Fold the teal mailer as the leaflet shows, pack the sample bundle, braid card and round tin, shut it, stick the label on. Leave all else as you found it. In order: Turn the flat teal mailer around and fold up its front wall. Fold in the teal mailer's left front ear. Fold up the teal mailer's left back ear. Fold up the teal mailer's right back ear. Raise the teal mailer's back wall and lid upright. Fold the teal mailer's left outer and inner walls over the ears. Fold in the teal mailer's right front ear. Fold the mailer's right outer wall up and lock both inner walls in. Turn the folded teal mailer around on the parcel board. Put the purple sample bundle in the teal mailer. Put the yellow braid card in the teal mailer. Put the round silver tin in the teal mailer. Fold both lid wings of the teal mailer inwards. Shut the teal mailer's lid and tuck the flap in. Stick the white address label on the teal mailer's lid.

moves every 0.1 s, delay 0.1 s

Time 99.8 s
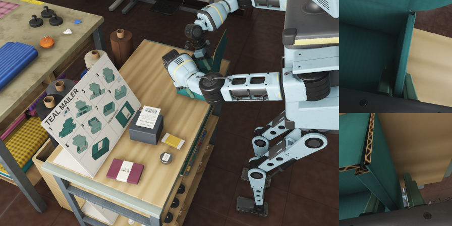C548 R559762563547586482537499593030e596689608 L534764511549585481463500407009e545701458

R487467506498500497509
R484465506499500498500 L506504498
R484465504 L506503498
R490463492e492480494 L504499498
R497459479e492478495 L505495498498499497500
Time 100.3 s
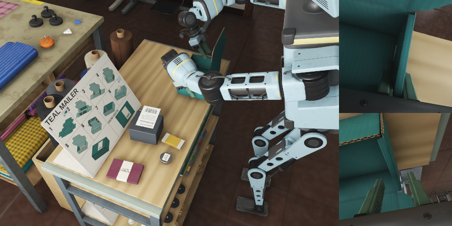C548 R553743565551584481537499593041e593682607 L534763511552583480464500407009e546700458

R499456473e492479493 L510495498499492498500
R499458471e491481490 L516498497500485500500
R497457470e489480487 L518500497501481500500
R496460470e488482484 L518502498501481499500
R497460470e489482483 L518502500500481499500
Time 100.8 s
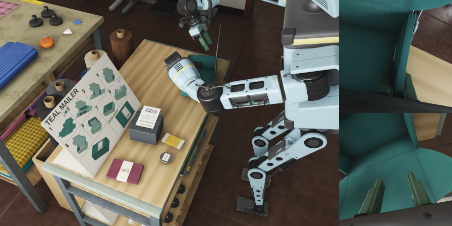C548 R552719549551584481536499593041e588669603 L541761510556582492486499401009e544703448

R500460470e491480483 L517501501500481499500
R505461471 L517502502501481499500
R510461472500500499503 L516501504501481500500
R518462476 L516501505500481500500
R524462479 L515501506500481499500
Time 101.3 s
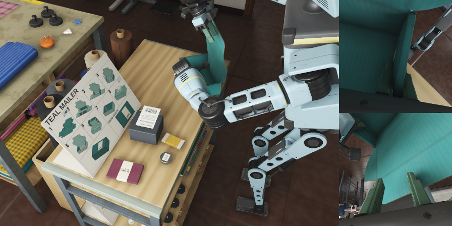C548 R554696533551584481536499593044e584658594 L550761511555582513523500403009e545708433

R530464483e507479504 L514501507501481499500
R534468487e510480508 L513501508501482500500
R536473493e512484512 L512501510500482500500
R536478497 L511501511500482500500
R532484502 L510501511501481500500
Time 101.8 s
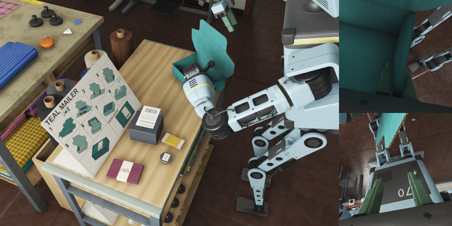C548 R572678526551584481536499593044e588647597 L557761516548582531556499417009e548712424

R527490506 L509500512501481500500
R520497510 L508500513500481500500
R514502513 L506501514500482500500
R507508516 L504501515501482500500e503505499
R502510516 L504500515501481500500
